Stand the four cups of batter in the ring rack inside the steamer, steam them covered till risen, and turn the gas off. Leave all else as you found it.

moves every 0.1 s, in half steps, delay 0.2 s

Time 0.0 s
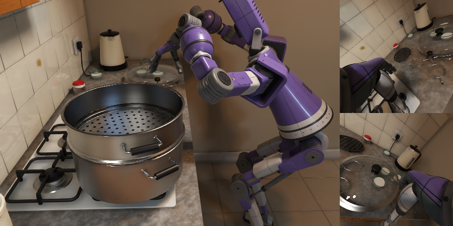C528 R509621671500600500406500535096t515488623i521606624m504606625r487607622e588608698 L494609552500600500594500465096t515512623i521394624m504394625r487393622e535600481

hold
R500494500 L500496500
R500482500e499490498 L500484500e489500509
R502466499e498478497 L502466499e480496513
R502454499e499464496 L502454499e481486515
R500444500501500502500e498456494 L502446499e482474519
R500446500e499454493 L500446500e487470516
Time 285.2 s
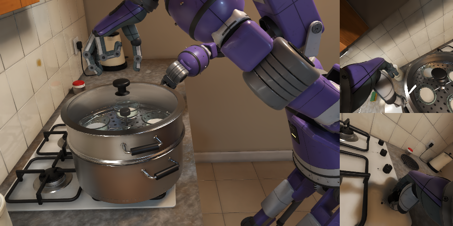C528 R481651539499600500420499560026t515527624i524568625m506569625r490543556e554590577 L470554403500600500599500514064t515493625i524414626m507414625r490460566e544548369

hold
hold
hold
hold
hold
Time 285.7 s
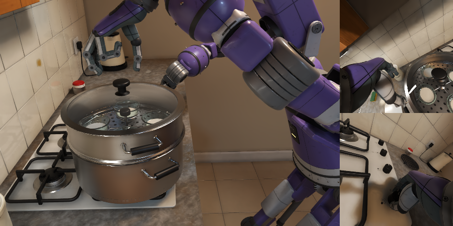C528 R481651539499600500420499560026t515527624i524568625m506569625r490543556e554590577 L470554403500600500599500514064t515493625i524414626m507414625r490460566e544548369

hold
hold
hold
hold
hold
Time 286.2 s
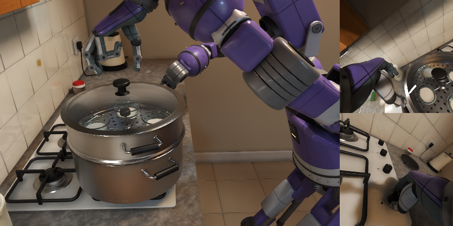C528 R481651539499600500420499560026t515527624i524568625m506569625r490543556e554590577 L470554403500600500599500514064t515493625i524414626m507414625r490460566e544548369

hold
Rt501526491m500489497
hold
hold
hold
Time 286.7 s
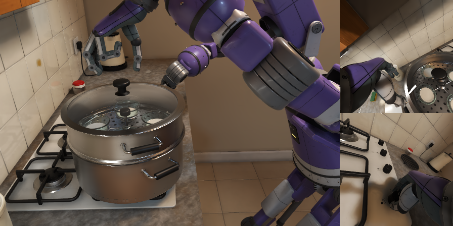C528 R481651539499600500420499560026t515527624i524568625m506569625r490543556e554590577 L470554403500600500599500514064t515493625i524414626m507414625r490460566e544548369

hold
hold
hold
hold
hold
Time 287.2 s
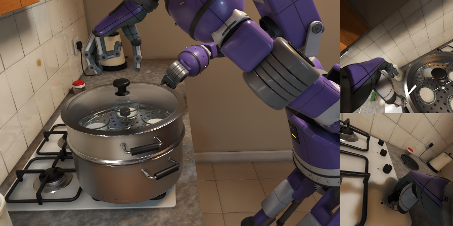C528 R481651539499600500420499560026t515527624i524568625m506569625r490543556e554590577 L470554403500600500599500514064t515493625i524414626m507414625r490460566e544548369

hold
hold
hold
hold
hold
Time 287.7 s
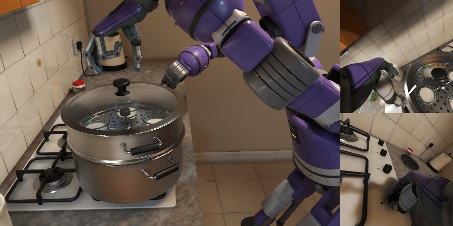C528 R481651539499600500420499560026t515527624i524568625m506569625r490543556e554590577 L470554403500600500599500514064t515493625i524414626m507414625r490460566e544548369

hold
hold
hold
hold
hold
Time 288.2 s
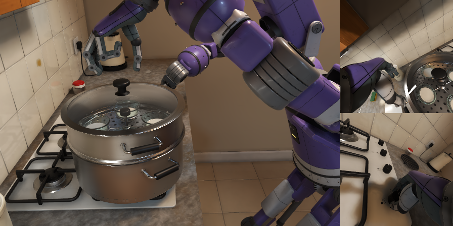C528 R481651539499600500420499560026t515527624i524568625m506569625r490543556e554590577 L470554403500600500599500514064t515493625i524414626m507414625r490460566e544548369

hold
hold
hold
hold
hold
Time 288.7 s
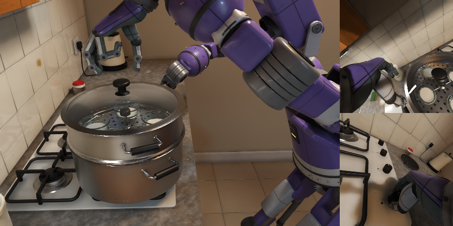C528 R481651539499600500420499560026t515527624i524568625m506569625r490543556e554590577 L470554403500600500599500514064t515493625i524414626m507414625r490460566e544548369

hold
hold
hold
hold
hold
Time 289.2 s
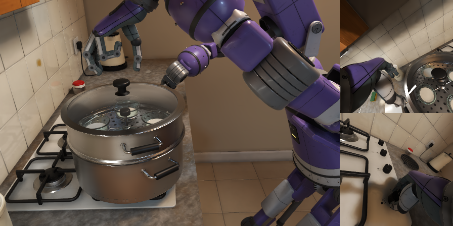C528 R481651539499600500420499560026t515527624i524568625m506569625r490543556e554590577 L470554403500600500599500514064t515493625i524414626m507414625r490460566e544548369

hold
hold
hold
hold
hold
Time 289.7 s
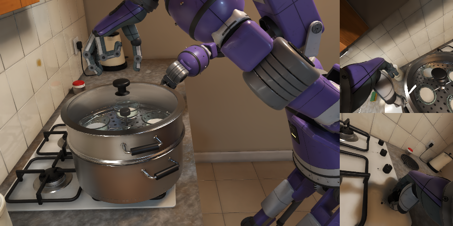C528 R481651539499600500420499560026t515527624i524568625m506569625r490543556e554590577 L470554403500600500599500514064t515493625i524414626m507414625r490460566e544548369

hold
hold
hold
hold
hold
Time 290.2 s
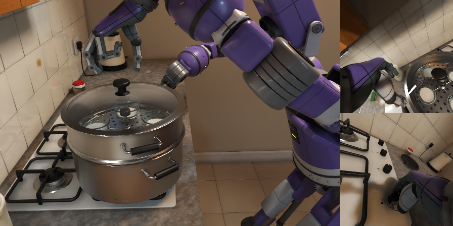C528 R481651539499600500420499560026t515527624i524568625m506569625r490543556e554590577 L470554403500600500599500514064t515493625i524414626m507414625r490460566e544548369

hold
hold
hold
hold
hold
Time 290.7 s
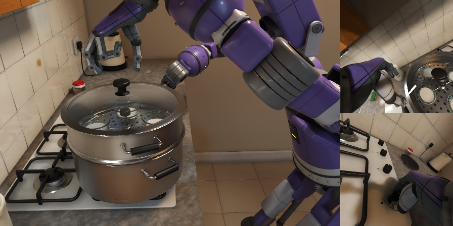C528 R481651539499600500420499560026t515527624i524568625m506569625r490543556e554590577 L470554403500600500599500514064t515493625i524414626m507414625r490460566e544548369

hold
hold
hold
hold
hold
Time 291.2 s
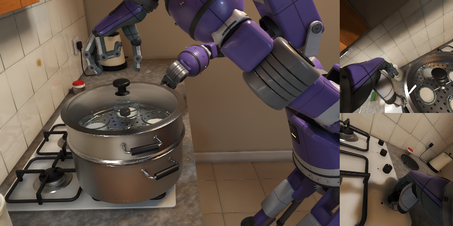C528 R481651539499600500420499560026t515527624i524568625m506569625r490543556e554590577 L470554403500600500599500514064t515493625i524414626m507414625r490460566e544548369

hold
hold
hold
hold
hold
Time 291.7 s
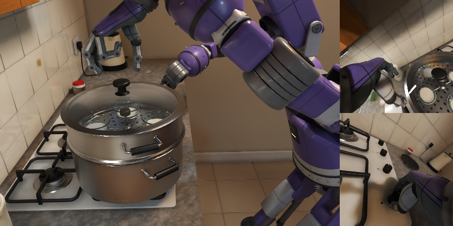C528 R481651539499600500420499560026t515527624i524568625m506569625r490543556e554590577 L470554403500600500599500514064t515493625i524414626m507414625r490460566e544548369

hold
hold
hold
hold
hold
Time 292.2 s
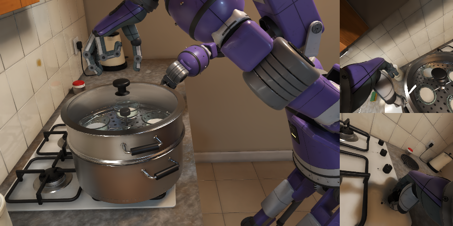C528 R481651539499600500420499560026t515527624i524568625m506569625r490543556e554590577 L470554403500600500599500514064t515493625i524414626m507414625r490460566e544548369

Rt502526491m500488496
hold
hold
hold
hold
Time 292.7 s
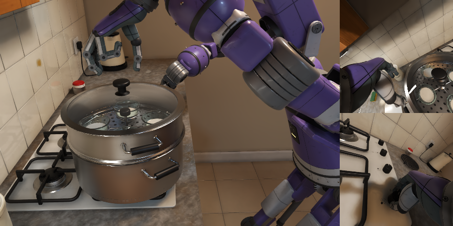C528 R481651539499600500420499560026t515527624i524568625m507569625r490543556e554590577 L470554403500600500599500514064t515493625i524414626m507414625r490460566e544548369

hold
hold
hold
hold
hold
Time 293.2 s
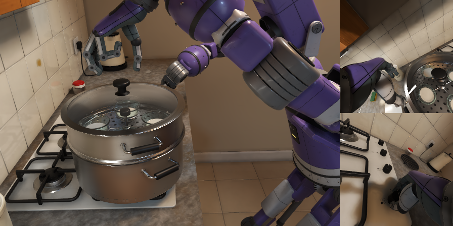C528 R481651539499600500420499560026t516527624i524568625m507569625r490543556e554590577 L470554403500600500599500514064t515493625i524414626m507414625r490460566e544548369

hold
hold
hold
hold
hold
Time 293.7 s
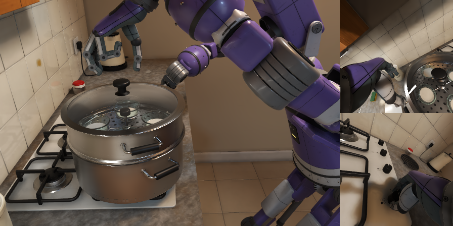C528 R481651539499600500420499560026t516527624i524568625m507569625r490543556e554590577 L470554403500600500599500514064t515493625i524414626m507414625r490460566e544548369

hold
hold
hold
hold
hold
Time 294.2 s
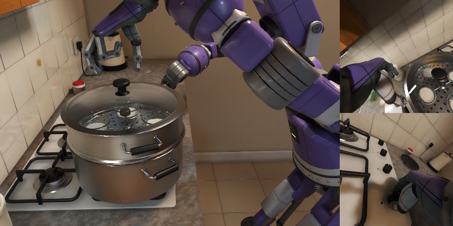C528 R481651539499600500420499560026t516527624i524568625m507569625r490543556e554590577 L470554403500600500599500514064t515493625i524414626m507414625r490460566e544548369

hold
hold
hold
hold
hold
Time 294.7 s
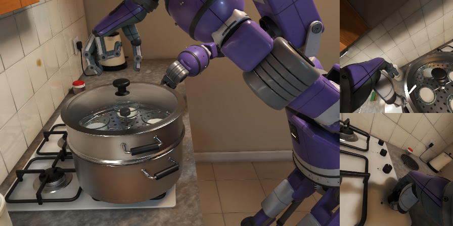C528 R481651539499600500420499560026t516527624i524568625m507569625r490543556e554590577 L470554403500600500599500514064t515493625i524414626m507414625r490460566e544548369

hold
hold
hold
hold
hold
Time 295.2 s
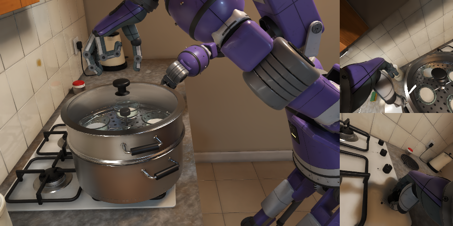C528 R481651539499600500420499560026t516527624i524568625m507569625r490543556e554590577 L470554403500600500599500514064t515493625i524414626m507414625r490460566e544548369

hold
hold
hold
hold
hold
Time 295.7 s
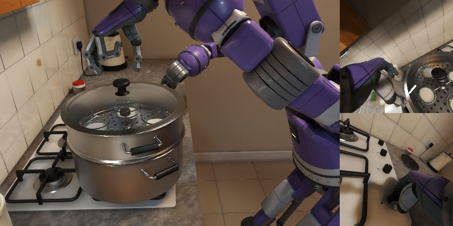C528 R481651539499600500420499560026t516527624i524568625m507569625r490543556e554590577 L470554403500600500599500514064t515493625i524414626m507414625r490460566e544548369

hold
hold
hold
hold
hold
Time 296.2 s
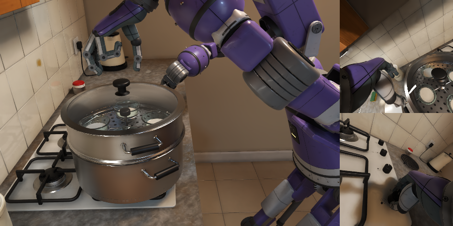C528 R481651539499600500420499560026t516527624i524568625m507569625r490543556e554590577 L470554403500600500599500514064t515493625i524414626m507414625r490460566e544548369

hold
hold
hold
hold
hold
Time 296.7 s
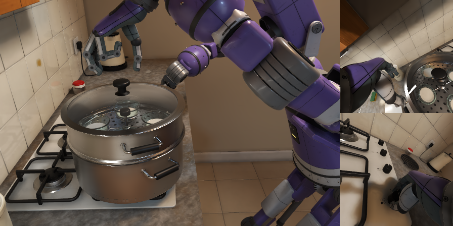C528 R481651539499600500420499560026t516527624i524568625m507569625r490543556e554590577 L470554403500600500599500514064t515493625i524414626m507414625r490460566e544548369

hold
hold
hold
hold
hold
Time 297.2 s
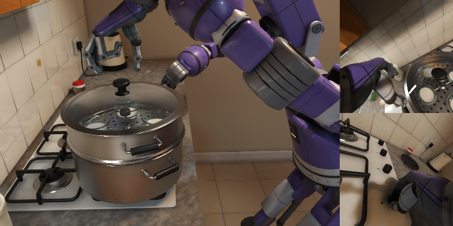C528 R481651539499600500420499560026t516527624i524568625m507569625r490543556e554590577 L470554403500600500599500514064t515493625i524414626m507414625r490460566e544548369

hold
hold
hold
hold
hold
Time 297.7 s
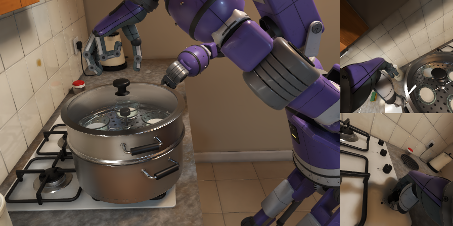C528 R481651539499600500420499560026t516527624i524568625m507569625r490543556e554590577 L470554403500600500599500514064t515493625i524414626m507414625r490460566e544548369

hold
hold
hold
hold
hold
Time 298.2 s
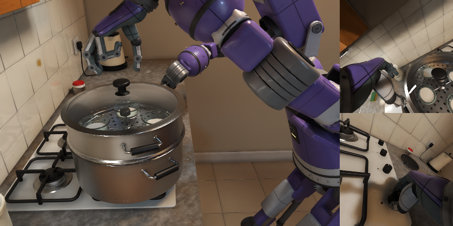C528 R481651539499600500420499560026t516527624i524568625m507569625r490543556e554590577 L470554403500600500599500514064t515493625i524414626m507414625r490460566e544548369

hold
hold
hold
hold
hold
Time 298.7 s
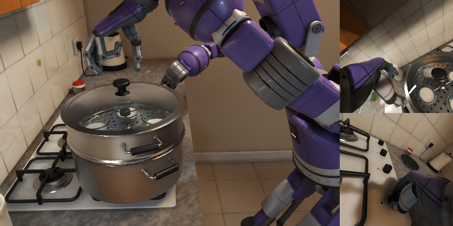C528 R481651539499600500420499560026t516527624i524568625m507569625r490543556e554590577 L470554403500600500599500514064t515493625i524414626m507414625r490460566e544548369

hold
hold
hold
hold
Rm499488495
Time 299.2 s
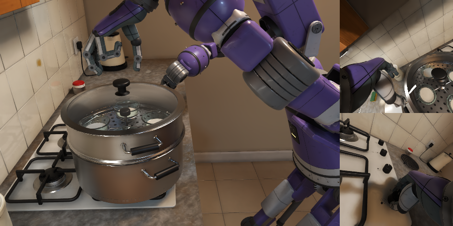C528 R481651539499600500420499560026t516527624i524568625m507569625r490543556e554590577 L470554403500600500599500514064t515493625i524414626m507414625r490460566e544548369

hold
hold
hold
hold
hold
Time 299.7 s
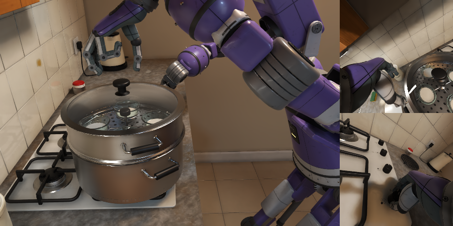C528 R481651539499600500420499560026t515527624i524568625m506569625r490543556e554590577 L470554403500600500599500514064t515493625i524414626m507414625r490460566e544548369

hold
hold
hold
hold
hold
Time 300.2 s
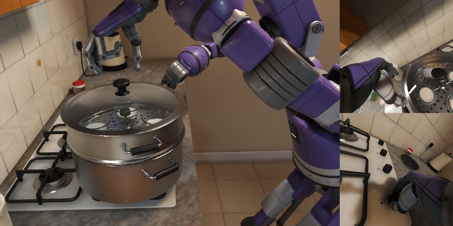C528 R481651539499600500420499560026t515527624i524568625m506569625r490543556e554590577 L470554403500600500599500514064t515493625i524414626m507414625r490460566e544548369

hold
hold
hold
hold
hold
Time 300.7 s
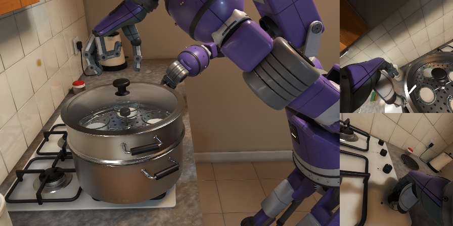C528 R481651539499600500420499560026t515527624i524568625m506569625r490543556e554590577 L470554403500600500599500514064t515493625i524414626m507414625r490460566e544548369

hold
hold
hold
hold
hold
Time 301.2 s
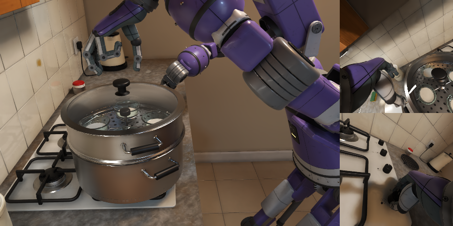C528 R481651539499600500420499560026t515527624i524568625m506569625r490543556e554590577 L470554403500600500599500514064t515493625i524414626m507414625r490460566e544548369

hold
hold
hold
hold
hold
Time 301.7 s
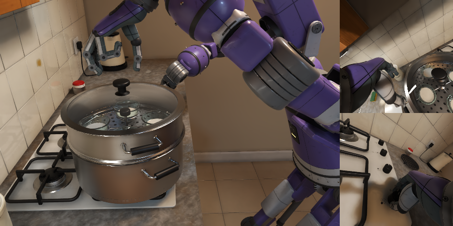C528 R481651539499600500420499560026t515527624i524568625m506569625r490543556e554590577 L470554403500600500599500514064t515493625i524414626m507414625r490460566e544548369

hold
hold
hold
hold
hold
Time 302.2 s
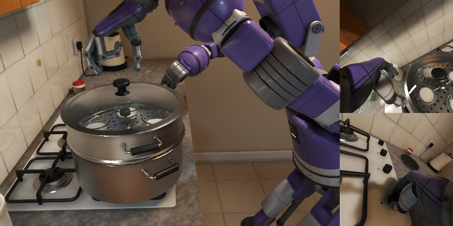C528 R481651539499600500420499560026t515527624i524568625m506569625r490543556e554590577 L470554403500600500599500514064t515493625i524414626m507414625r490460566e544548369

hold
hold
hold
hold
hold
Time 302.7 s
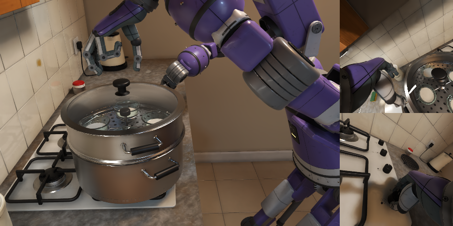C528 R481651539499600500420499560026t516527624i524568625m506569625r490543556e554590577 L470554403500600500599500514064t515493625i524414626m507414625r490460566e544548369

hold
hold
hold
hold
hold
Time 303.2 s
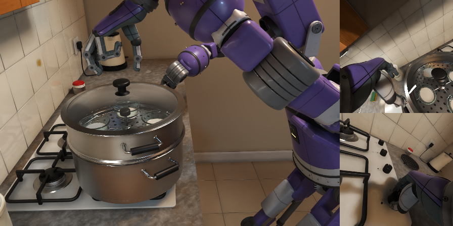C528 R481651539499600500420499560026t516527624i524568625m506569625r490543556e554590577 L470554403500600500599500514064t515493625i524414626m507414625r490460566e544548369

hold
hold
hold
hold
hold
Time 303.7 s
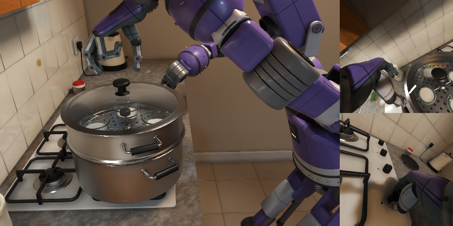C528 R481651539499600500420499560026t516527624i524568625m506569625r490543556e554590577 L470554403500600500599500514064t515493625i524414626m507414625r490460566e544548369

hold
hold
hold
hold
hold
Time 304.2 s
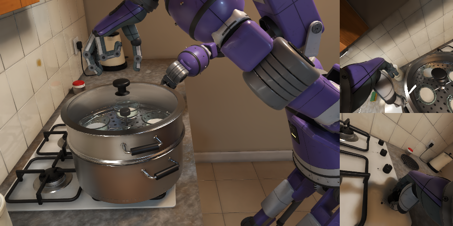C528 R481651539499600500420499560026t516527624i524568625m506569625r490543556e554590577 L470554403500600500599500514064t515493625i524414626m507414625r490460566e544548369

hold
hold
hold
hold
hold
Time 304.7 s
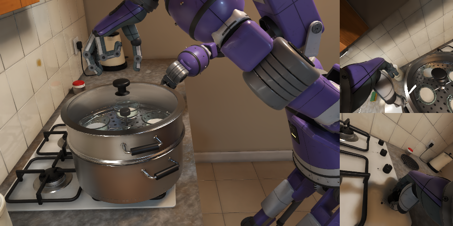C528 R481651539499600500420499560026t516527624i524568625m506569625r490543556e554590577 L470554403500600500599500514064t515493625i524414626m507414625r490460566e544548369

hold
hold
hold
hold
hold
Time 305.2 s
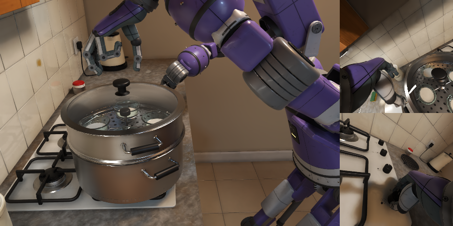C528 R481651539499600500420499560026t516527624i524568625m506569625r490543556e554590577 L470554403500600500599500514064t515493625i524414626m507414625r490460566e544548369

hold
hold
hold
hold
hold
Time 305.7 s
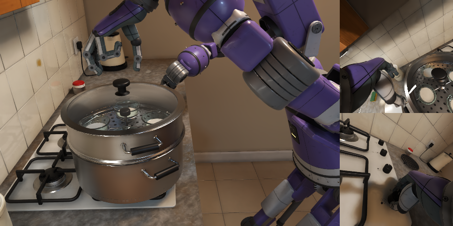C528 R481651539499600500420499560026t516527624i524568625m506569625r490543556e554590577 L470554403500600500599500514064t515493625i524414626m507414625r490460566e544548369

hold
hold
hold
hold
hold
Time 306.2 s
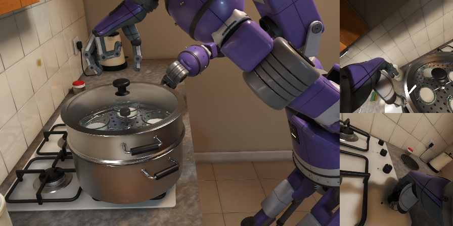C528 R481651539499600500420499560026t516527624i524568625m506569625r490543556e554590577 L470554403500600500599500514064t515493625i524414626m507414625r490460566e544548369

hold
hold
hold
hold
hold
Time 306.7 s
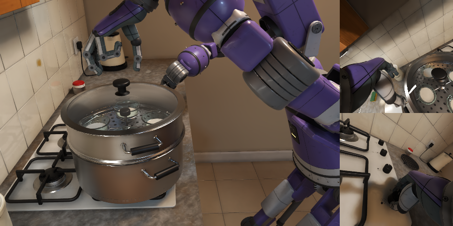C528 R481651539499600500420499560026t516527624i524568625m506569625r490543556e554590577 L470554403500600500599500514064t515493625i524414626m507414625r490460566e544548369

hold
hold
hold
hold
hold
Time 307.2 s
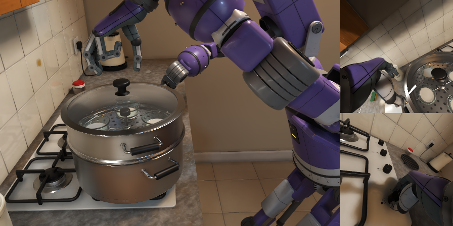C528 R481651539499600500420499560026t516527624i524568625m506569625r490543556e554590577 L470554403500600500599500514064t515493625i524414626m507414625r490460566e544548369

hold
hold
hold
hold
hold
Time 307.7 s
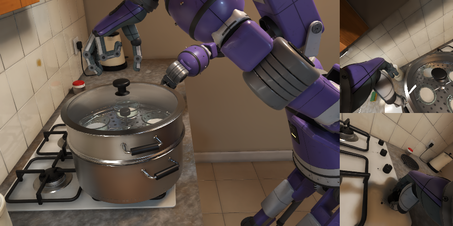C528 R481651539499600500420499560026t516527624i524568625m506569625r490543556e554590577 L470554403500600500599500514064t515493625i524414626m507414625r490460566e544548369

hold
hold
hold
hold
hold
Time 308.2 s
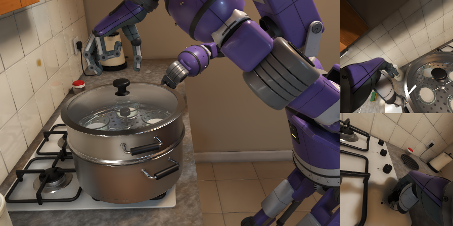C528 R481651539499600500420499560026t516527624i524568625m506569625r490543556e554590577 L470554403500600500599500514064t515493625i524414626m507414625r490460566e544548369

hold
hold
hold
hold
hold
